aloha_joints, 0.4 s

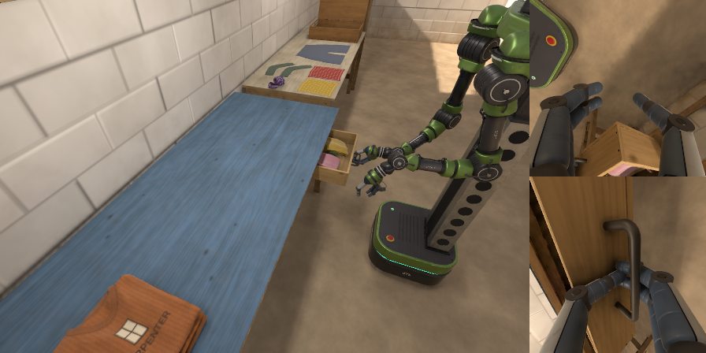R joints -46 -10 78 -110 -50 -61, 489 -21 697, 77 0 -64, -64 -1 -77, 0, tips 0 3 139, 12 6 145, -12 6 145. L joints 8 -24 116 -22 -48 -142, 397 293 731, 17 0 -98, 80 58 14, 42, tips 0 30 145, 12 -29 147, -12 -29 147. Torso joints 581. Base. Camera 482 1379 1725, 30 -69 -67, -92 -38 -2
[0.144, -0.426, 2.031, -0.378, -0.833, -2.483, 0.33, 0.000, 0.030, 0.145, 0.012, -0.029, 0.147, -0.012, -0.029, 0.147, -0.804, -0.173, 1.362, -1.921, -0.868, -1.061, 0.00, 0.000, 0.003, 0.139, 0.012, 0.006, 0.145, -0.012, 0.006, 0.145, 0.581, 0.000, 0.000, 0.000]

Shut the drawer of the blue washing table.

[0.144, -0.426, 2.030, -0.378, -0.832, -2.483, 0.33, 0.000, 0.031, 0.145, 0.012, -0.029, 0.147, -0.012, -0.030, 0.146, -0.681, -0.067, 1.269, -1.990, -0.757, -1.021, 0.00, 0.000, 0.013, 0.133, 0.012, -0.010, 0.137, -0.012, -0.010, 0.137, 0.582, 0.000, 0.000, 0.000]
